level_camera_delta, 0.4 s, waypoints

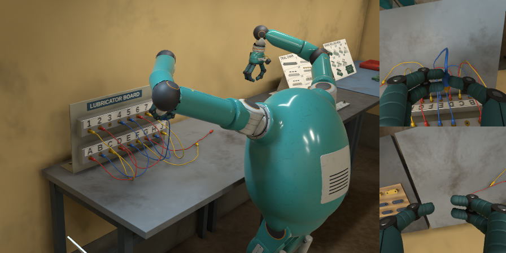R 343 558 2101, -3 100 4, -77 0 -63, 24, tips 0 -21 129, 12 20 130, -12 20 130. L -69 596 1604, 1 100 0, -79 1 -62, 5, tips 0 17 130, 12 -6 131, -12 -4 132. Base. Camera 861, 2 36 93, 100 -5 0

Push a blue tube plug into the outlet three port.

R500500500500500500499t500500500i500500500m500500500 L360544555509484510495t500479486i500517489m500520487 B500500500
